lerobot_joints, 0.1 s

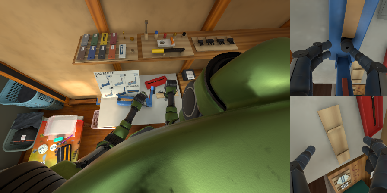R joints 32 -11 101 -2 -105 -2, 367 -405 113, 35 -23 -91, 79 -45 42, 102, tips 0 -60 145, 12 59 147, -12 58 147. L joints -52 9 74 -10 -43 -150, 394 -187 95, -8 -15 -98, 87 -50 0, 39, tips 0 33 147, 12 -23 147, -12 -23 146. Torso joints 815. Base. Head -27 66. Camera 88 -27 997, 36 -19 -91, -46 -89 0
{"right_j1.pos": 32.4, "right_j2.pos": -10.9, "right_j3.pos": 101.3, "right_j4.pos": -1.6, "right_j5.pos": -105.4, "right_j6.pos": -2.0, "right_grip.pos": 81, "right_thumb_x.pos": 0.0, "right_thumb_y.pos": -60.4, "right_thumb_z.pos": 145.3, "right_index_x.pos": 11.5, "right_index_y.pos": 58.9, "right_index_z.pos": 146.7, "right_middle_x.pos": -11.5, "right_middle_y.pos": 58.5, "right_middle_z.pos": 146.9, "left_j1.pos": -51.7, "left_j2.pos": 9.1, "left_j3.pos": 74.2, "left_j4.pos": -10.1, "left_j5.pos": -42.8, "left_j6.pos": -149.7, "left_grip.pos": 31, "left_thumb_x.pos": 0.0, "left_thumb_y.pos": 32.8, "left_thumb_z.pos": 146.7, "left_index_x.pos": 11.5, "left_index_y.pos": -23.0, "left_index_z.pos": 146.5, "left_middle_x.pos": -11.5, "left_middle_y.pos": -23.4, "left_middle_z.pos": 146.4, "t1.pos": 814.8, "forward.pos": 0.0, "left.pos": 0.0, "turn_left.pos": 0.0, "pan.pos": -27.3, "tilt.pos": 66.0}

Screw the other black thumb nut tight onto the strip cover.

{"right_j1.pos": 32.2, "right_j2.pos": -10.9, "right_j3.pos": 101.3, "right_j4.pos": -1.6, "right_j5.pos": -105.4, "right_j6.pos": -1.9, "right_grip.pos": 81, "right_thumb_x.pos": 0.0, "right_thumb_y.pos": -60.4, "right_thumb_z.pos": 145.3, "right_index_x.pos": 11.5, "right_index_y.pos": 59.2, "right_index_z.pos": 146.6, "right_middle_x.pos": -11.5, "right_middle_y.pos": 58.4, "right_middle_z.pos": 146.8, "left_j1.pos": -52.8, "left_j2.pos": 10.7, "left_j3.pos": 72.1, "left_j4.pos": -11.0, "left_j5.pos": -42.9, "left_j6.pos": -148.0, "left_grip.pos": 22, "left_thumb_x.pos": 0.0, "left_thumb_y.pos": 20.4, "left_thumb_z.pos": 144.7, "left_index_x.pos": 11.5, "left_index_y.pos": -22.5, "left_index_z.pos": 146.5, "left_middle_x.pos": -11.5, "left_middle_y.pos": -23.1, "left_middle_z.pos": 146.3, "t1.pos": 814.8, "forward.pos": 0.0, "left.pos": -0.1, "turn_left.pos": 0.0, "pan.pos": -27.3, "tilt.pos": 66.0}
